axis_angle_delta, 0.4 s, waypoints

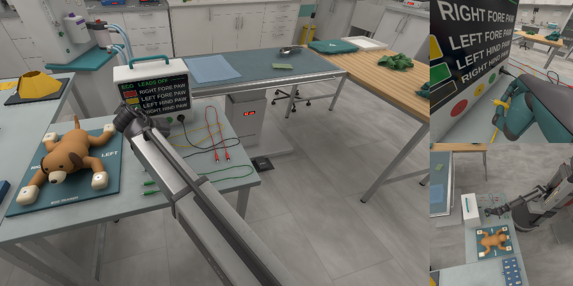R 711 386 888, 41 30 -86, 51 -86 -5, 0, tips 19 36 104, 19 58 104, 7 33 71, -8 29 64, -17 31 57. Base. Camera 37 170 1437, 74 -2 -67, -3 -100 0

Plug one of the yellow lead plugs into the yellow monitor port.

position: 2.3 0.5 -1.3; rotation: 0.00 0.03 -1.00 11.4; gripper: 0.1; thumb: 0.0 0.4 -0.3; index: 0.2 -0.6 -0.4; middle: 0.0 0.0 0.0; ring: 0.0 0.0 -0.1; little: 0.1 0.0 0.1
